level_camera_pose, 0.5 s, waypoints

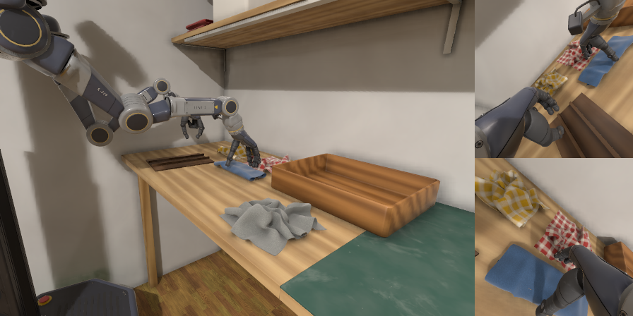R 14 283 947, -15 98 -10, 80 18 57, 96, tips 15 -12 123, 21 104 125, 4 107 125, -13 107 122, -28 104 102. L -195 202 1095, 1 100 0, -94 1 -34, 30, tips 15 -24 124, 24 -69 126, 7 -69 125, -10 -40 66, -22 -39 59. Base. Camera 1070, 0 27 96, 100 -1 0
R503571487485598490580518557096t500500500i500500500m500500500r500500500l500500500 L451550524501600500406501466030t500500500i500500500m500500500r500500500l500500500 B500500500

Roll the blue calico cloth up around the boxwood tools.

R509571491484598489580519557096t500500501i500502500l500500501 L451551524501600500406501466030l500500499
